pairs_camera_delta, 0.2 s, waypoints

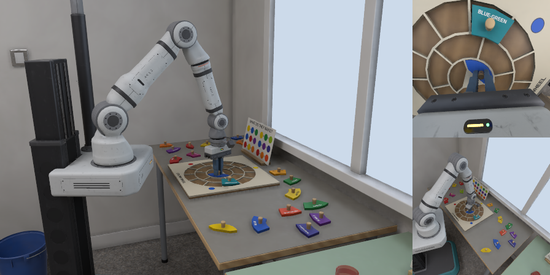R 51 147 1534, 1 97 26, -77 18 -62, 13. Base. Camera 575, -2 -96 -26

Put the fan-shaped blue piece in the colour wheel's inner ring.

position x=-1 y=+0 z=+0 grip=+17
